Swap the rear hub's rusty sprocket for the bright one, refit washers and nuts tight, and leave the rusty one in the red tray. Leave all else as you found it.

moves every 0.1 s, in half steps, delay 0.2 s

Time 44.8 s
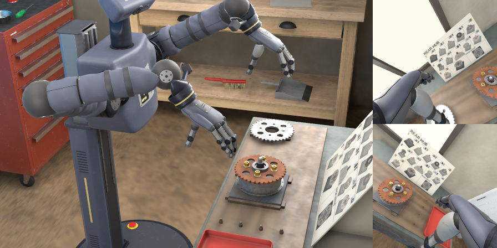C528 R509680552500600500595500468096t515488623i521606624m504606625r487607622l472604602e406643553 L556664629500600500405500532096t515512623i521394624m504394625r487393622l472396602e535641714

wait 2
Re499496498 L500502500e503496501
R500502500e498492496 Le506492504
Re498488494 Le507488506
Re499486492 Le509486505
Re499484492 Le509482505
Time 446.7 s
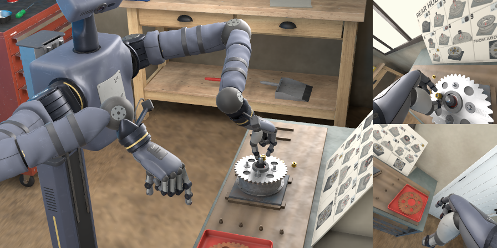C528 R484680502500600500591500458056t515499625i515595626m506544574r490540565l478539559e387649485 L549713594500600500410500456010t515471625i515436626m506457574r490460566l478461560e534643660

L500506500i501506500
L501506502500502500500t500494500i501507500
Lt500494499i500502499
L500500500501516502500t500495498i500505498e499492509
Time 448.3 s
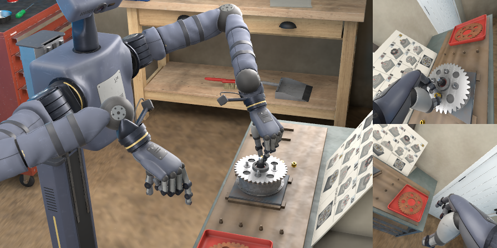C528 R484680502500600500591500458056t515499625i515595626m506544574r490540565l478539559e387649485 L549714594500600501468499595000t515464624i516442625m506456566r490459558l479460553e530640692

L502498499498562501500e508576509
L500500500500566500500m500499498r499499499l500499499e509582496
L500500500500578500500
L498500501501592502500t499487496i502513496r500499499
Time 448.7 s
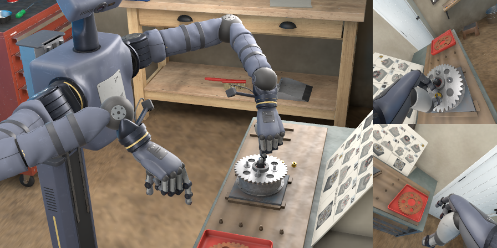C528 R484680502500600500591499458056t515499625i515595626m506544574r490540565l478539559e387649485 L549713594500600500508500600001t517465624i516442625m506456564r490459557l478459551e531654693

L500500500500600500500t499486495i502515495r500498499
L500500500500600500500t500486495
L500500500500586500500
L500500500502568499500
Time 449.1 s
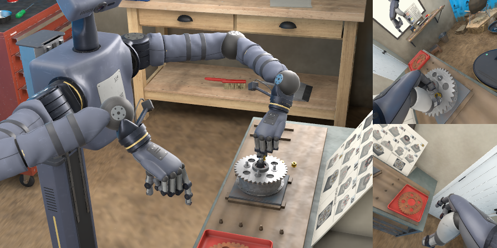C528 R484680502500600500591500458056t515499625i515595626m506544574r490540565l478539559e387649485 L549714594499600500577501564001t515465624i516442626m506455562r490457556l478458551e534662678

L500500500501540497500
hold
hold
hold
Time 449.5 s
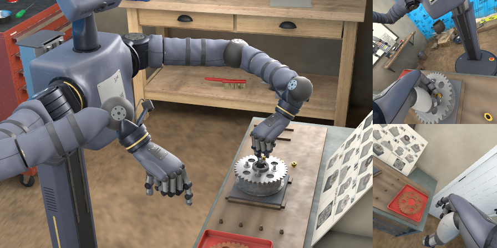C528 R484680502500600500591500458056t515499625i515595626m506544574r490540565l478539559e387649485 L549714594500600500590500544001t515465624i516442626m506455562r490457556l478458551e535663669

L500496500t501488496i502512496
L500494500500496500500t500496499i501505499
L500494500500474500500t500501500i500499500e500488526
L500494500500446500500t500502500i500498500
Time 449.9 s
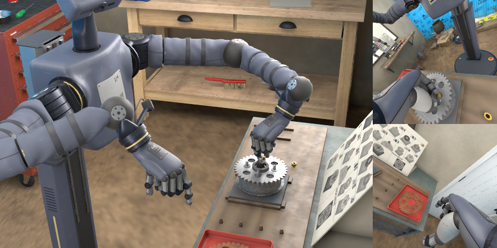C528 R484680502500600500591500458056t515499625i515595626m506544574r490540565l478539559e387649485 L549713594500600500589500545002t516465624i516442626m506455562r490457556l478458551e535663670

L500496500500418500500t500503500i499497500
L501500502500400500500t500504500i499496500
L499500503500398500500t500504500i499496500m500500502r500501502l500501501e485470582
L500500500499406498500t500502500i499495500m500501507r500502506l501502505e483442563
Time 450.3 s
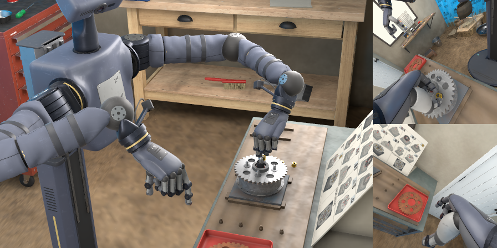C528 R484680502500600500591500458056t515499625i515595626m506544574r490540565l478539559e387649485 L549713594500600501552499586007t515469625i515439626m506455562r490457556l478458551e533661684

L499500498499416498500i500496500m500501505r500502504l500501504e486424534
L499500498498426501500i499495500m500501508r500502507l500501503e488432518
L499500498498434501500l500500502
L499500498498436501500i499496500m500500505r500501505
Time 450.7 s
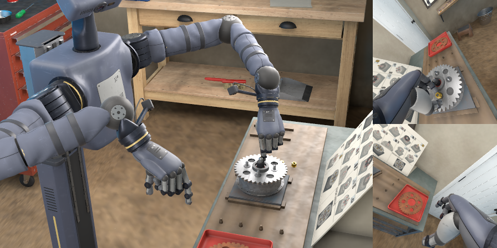C528 R483681502500600500591500458056t515499625i515595626m506544574r490540565l478539559e387650485 L549713594500600501490499600009t515471625i515437625m506456569r490459561l478460555e530647693

L498502501500434500500r500500502l501500502
L500500500500432500500
L499498498500432500500i500502500r500500501l500500502e505488472
L501498497500422500500l500500502
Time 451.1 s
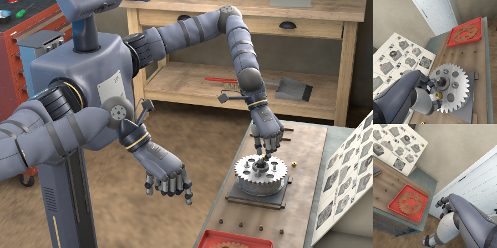C528 R484680502500600500591500458056t515499625i515595626m506544574r490540565l478539559e387649485 L549713594500600500445499583011t515471625i515433625m507457574r490460566l479460557e530641692

L501500497500408500500
L502500499500398500500i500502500m500500501e513492418
L500500500502392499500i500501500
L499498498502396499500
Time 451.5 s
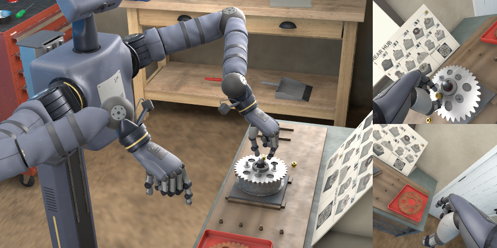C528 R484680502500600500591500458056t515499625i515595626m506544574r490540565l478539559e387649485 L549713594500600499403500523010t515471625i515435625m507457574r490460566l478460559e532640680

L499500498502410499500e503504414
L500502500502432499500
L499502503503454501500
L499500503501474502500
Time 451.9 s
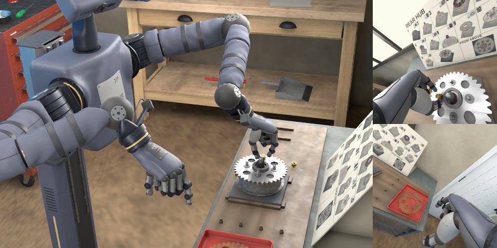C528 R484680502500600500591500458056t515499625i515595626m506544574r490540565l478539559e387649485 L549712593501600500405501468010t515471625i515436625m507457574r490460566l478460559e533641662

L498500501500488500500
hold
hold
hold
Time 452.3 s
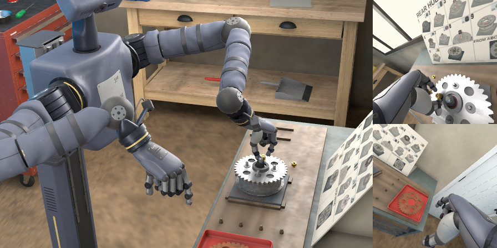C528 R484680502500600500591500458056t515499625i515595626m506544574r490540565l478539559e387649485 L549713594501600500410500456010t515471625i515436625m507457574r490460566l478460559e533642659

L500502500501502502500t500494500i501505500
L500506500
Lt500494500
L500502500500506500500t500495500i500505500
L500500500500526500500t500498499i500502499
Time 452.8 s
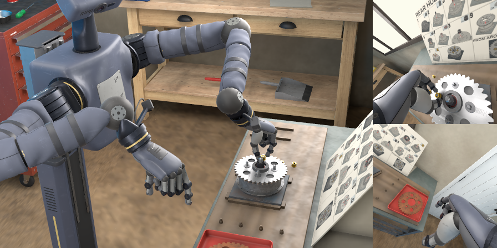C528 R484680502500600500591500458056t515499625i515595626m506544574r490540565l478539559e387649485 L549713594500600500410500457003t515466625i516439625m507457574r490460566l478460559e533642659

L500500500500550500500t501493497i501508497m500500498r500500498l501500499e500488541
L501500502498576501500t501488495i502512495m500500497r500500497l501500497
L501498502498592501500t501486495i502514495e496492584
L500498500498600501500m500500497r500500497
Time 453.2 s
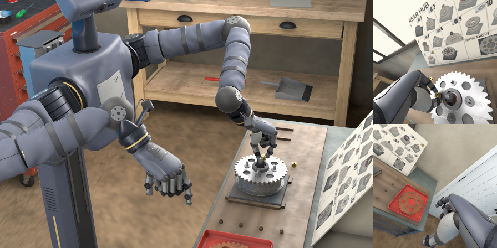C528 R484680502500600500591500458056t515499625i515595626m506544574r490540565l478539559e387650485 L549714594500600501402500482001t515465624i516441625m507456574r490460565l479460559e533641668

L500498500500602500500m500500497r500500497l500500498e489502587
L498498501497600499500i502512496m500500497l500500498
L498498501498596501500m500500497r500500497l500499498e485494561
L500498500498584501500e487484536
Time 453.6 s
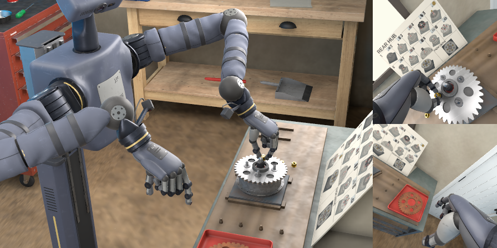C528 R484680502500600500591500458056t515499625i515595626m506544574r490540565l478539559e387649485 L549714594500600501416499554001t515464624i516441625m507456570r490460562l479460555e531641686

L500498500498570501500i502513495m500500497r500499497l500499498
L500498500498562501500
L502498499498562501500m500500497r500499498l500499498e504538514
L502498499498564501500e508566509
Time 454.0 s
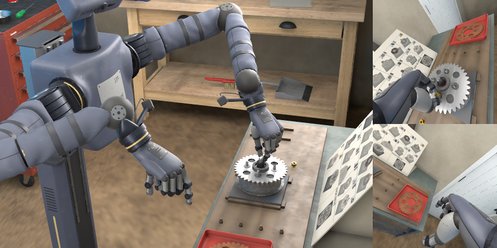C528 R484680502500600500591500458056t515499625i515595626m506544574r490540565l478539559e387649485 L549714594500600501466499594000t515464624i516441625m507456566r490460558l479459553e530640691

L500498500500564500500i502512496m500499497r500499498l500499498e510580502
L500498500500572500500e512582486
L500500500500584500500
L497500499500594500500t499488496i502511496r499498499
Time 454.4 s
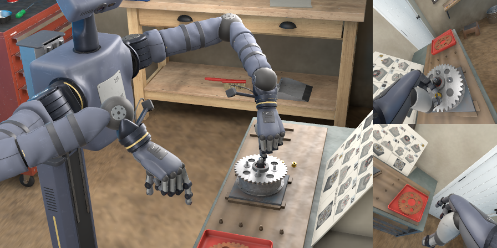C528 R484680502500600500591500458056t515499625i515595626m506544574r490540565l478539559e387649485 L549713594500600501507499600001t516464624i516442625m507455563r490459557l478458551e531655692

L497500499500600500500i502512496
L500498500500596500500t500487496
L500498500500580500500e510500420
L499498498500558500500
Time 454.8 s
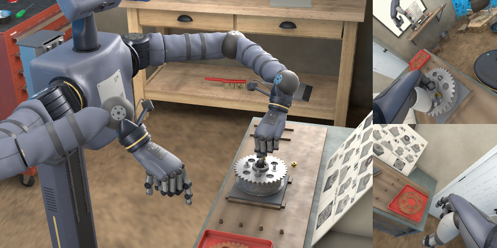C528 R484680502500600500591500458056t515499625i515595626m506544574r490540565l478539559e387649485 L549714594500600500570500572001t515464624i516441625m507455563r490457556l478458550e534662677

L499498498501530497500
hold
hold
hold
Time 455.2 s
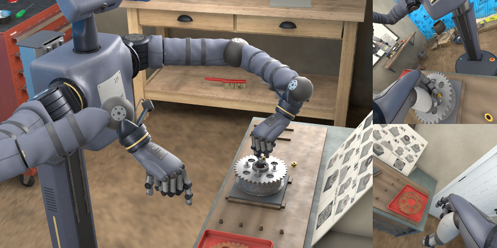C528 R484680502500600500591500458056t515499625i515595626m506544574r490540565l478539559e387649485 L549714594499600499590501543001t516465624i516442625m507455563r490457556l478458550e535662669

L500496500t500492497i501507497
L500492500500496500500t500499500i500501500
L500492500500472500500t500501500i500499500
L500494500500444500500t500503500i500498500
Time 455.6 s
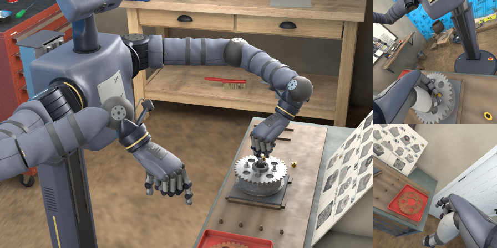C528 R484680502500600500591500458056t515499625i515595626m506544574r490540565l478539559e387649485 L549713594500600500590500544002t515465624i516441625m507455563r490457556l478458550e535662669

L499500503500418500500t500503500i500496500e492490579
L500502504500400500500t500503500
L501500502500400500500t500503500i499498500m500500501e485470582
L500498500499406498500m500500502r500501502l500501501e485446556
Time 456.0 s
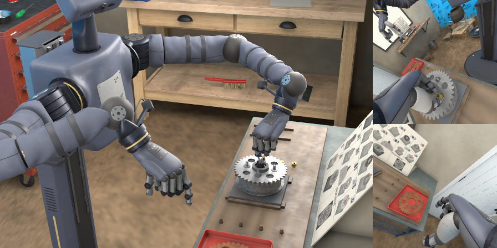C528 R484680502500600500591500458056t515499625i515595626m506544574r490540565l478539559e387649485 L549713594500600501552499586007t515468624i516438625m507455563r490457556l478458550e533660684

L499500498499416498500e485424537
L497500499498428501500m500500502e487418514
L497500499498436501500m500501501r500500501l501500501
L498500501500438500500
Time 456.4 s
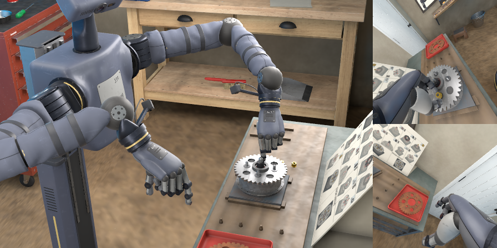C528 R484680502500600500591500458056t515499625i515595626m506544574r490540565l478539559e387649485 L549713594500600501491499600009t515470624i515438625m507455564r490458557l478459551e530645692

L498500501500436500500m500501503r500500502l500500503e498480494
L500500500500434500500i500499500m499500505r500500504l500501503
L502500499500434500500m499500504l500501503
L502498499500426500500r500500503l500500503e508492462
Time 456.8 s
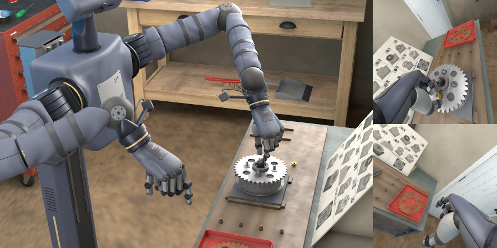C528 R484680502500600500591500458056t515499625i515595626m506544574r490540565l478539559e387649485 L548713594500600501452499588009t515470624i515437625m507457566r490458559l478459553e530639691

L501498497500412500500m500500502r500500502l500500502
L501498497499400498500m500500502r500500502e513492423
L500500500502392499500m500500502r500500502l501500502
L500500500502394499500m500500502e506496397
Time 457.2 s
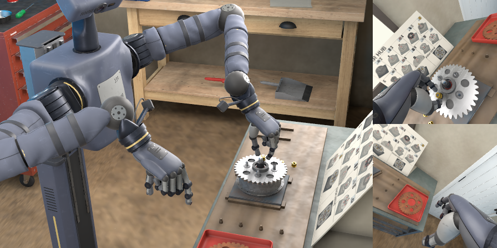C528 R484680502500600500591500458056t515499625i515595626m506544574r490540565l478539559e387649485 L549713594500600499407500536009t515470624i515436625m506457570r490458563l478460557e532638680

L499502498502408499500m500500502r500501501
L498500501502428499500m500500502r500501501l500501501
L498500501501450502500m500500502
L499500503501470502500r500501501
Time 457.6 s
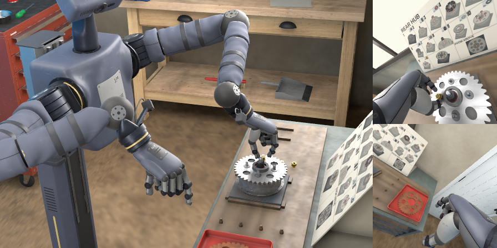C528 R484680502500600500591500458056t515499625i515595626m506544574r490540565l478539559e387649485 L549712593501600500405501470009t515470624i515436625m506457573r490459565l478460559e533639662

L499502503503486501500l501501501
hold
L499500498500500500500
hold
